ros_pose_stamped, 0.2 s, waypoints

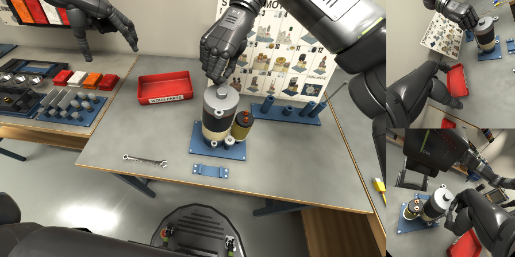R 436 8 1021, -11 6 -99, -86 50 12, 2, tips 18 32 107, 19 55 109, 7 43 74, -9 40 66, -21 39 60. L 458 278 1064, 0 -1 -100, -57 82 -1, 94, tips 15 8 124, 24 -101 125, 6 -102 125, -10 -41 66, -21 -39 59. Base. Camera 140 16 1266, 53 11 -84, 17 -98 -2
right_pose: {position: {x: 0.4361, y: 0.0077, z: 1.0205}, orientation: {x: 0.497, y: -0.866, z: -0.054, w: 0.030}}
right_gripper: {position: 0.0019}
right_thumb: {thumb_x: 0.0177, thumb_y: 0.0324, thumb_z: 0.1070}
right_index: {index_x: 0.0192, index_y: 0.0553, index_z: 0.1092}
right_middle: {middle_x: 0.0066, middle_y: 0.0433, middle_z: 0.0743}
right_ring: {ring_x: -0.0095, ring_y: 0.0401, ring_z: 0.0658}
right_little: {little_x: -0.0212, little_y: 0.0392, little_z: 0.0596}
left_pose: {position: {x: 0.4579, y: 0.2779, z: 1.0640}, orientation: {x: -0.299, y: 0.954, z: -0.004, w: 0.001}}
left_gripper: {position: 0.0943}
left_thumb: {thumb_x: 0.0149, thumb_y: 0.0078, thumb_z: 0.1242}
left_index: {index_x: 0.0240, index_y: -0.1014, index_z: 0.1254}
left_middle: {middle_x: 0.0061, middle_y: -0.1016, middle_z: 0.1251}
left_ring: {ring_x: -0.0096, ring_y: -0.0407, ring_z: 0.0661}
left_little: {little_x: -0.0209, little_y: -0.0395, little_z: 0.0594}
base: {forward: 0.0000, left: 0.0000, turn_left: 0.000}

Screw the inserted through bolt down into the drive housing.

right_pose: {position: {x: 0.4377, y: 0.0082, z: 1.0193}, orientation: {x: 0.357, y: -0.932, z: -0.058, w: 0.022}}
right_gripper: {position: 0.0001}
right_thumb: {thumb_x: 0.0177, thumb_y: 0.0361, thumb_z: 0.1050}
right_index: {index_x: 0.0191, index_y: 0.0530, index_z: 0.1061}
right_middle: {middle_x: 0.0066, middle_y: 0.0433, middle_z: 0.0718}
right_ring: {ring_x: -0.0100, ring_y: 0.0401, ring_z: 0.0639}
right_little: {little_x: -0.0212, little_y: 0.0392, little_z: 0.0576}
left_pose: {position: {x: 0.4579, y: 0.2778, z: 1.0641}, orientation: {x: -0.298, y: 0.954, z: -0.004, w: 0.001}}
left_thumb: {thumb_x: 0.0149, thumb_y: 0.0077, thumb_z: 0.1243}
left_index: {index_x: 0.0239, index_y: -0.1009, index_z: 0.1253}
left_middle: {middle_x: 0.0061, middle_y: -0.1018, middle_z: 0.1251}
left_ring: {ring_x: -0.0096, ring_y: -0.0408, ring_z: 0.0662}
left_little: {little_x: -0.0207, little_y: -0.0395, little_z: 0.0594}
base: {forward: 0.0001, left: 0.0000, turn_left: 0.000}
